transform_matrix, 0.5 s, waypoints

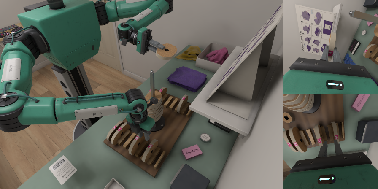R 681 -183 161, 10 0 -99, 99 0 10, 24. L 598 102 417, 98 -1 -19, -19 1 -98, 15. Base. Camera 931 -480 776, -46 57 -69, 82 57 -7
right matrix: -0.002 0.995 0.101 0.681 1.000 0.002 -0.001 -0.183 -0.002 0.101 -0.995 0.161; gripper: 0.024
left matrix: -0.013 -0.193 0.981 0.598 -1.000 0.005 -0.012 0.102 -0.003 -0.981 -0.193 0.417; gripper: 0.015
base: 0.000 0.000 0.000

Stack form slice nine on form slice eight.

right matrix: -0.003 1.000 0.003 0.712 1.000 0.003 -0.004 -0.184 -0.004 0.003 -1.000 0.131
left matrix: -0.011 -0.015 1.000 0.593 -1.000 0.004 -0.011 0.000 -0.003 -1.000 -0.015 0.414; gripper: 0.008
